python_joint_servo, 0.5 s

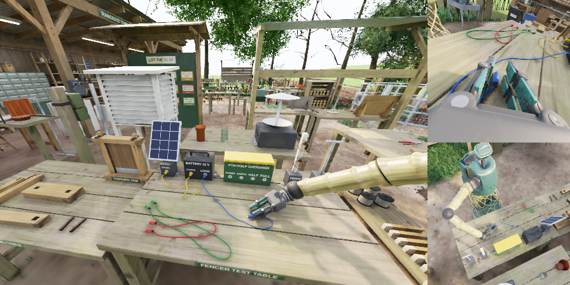R joints 129 59 11 109 12 -56 47, 584 -297 40, -9 93 -37, 100 10 0, 25. Torso joints 597. Head -10 26. Camera 141 -16 656, 89 -15 -44, -17 -99 0
arm.servo_j([2.259, 1.022, 0.190, 1.908, 0.215, -0.971, 0.828])
arm.gripper.move(0.025)
torso.move(0.597)
head.move(-0.166, 0.456)

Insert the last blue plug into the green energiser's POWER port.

arm.servo_j([2.217, 1.018, 0.208, 1.896, 0.224, -0.964, 0.806])
head.move(-0.163, 0.456)
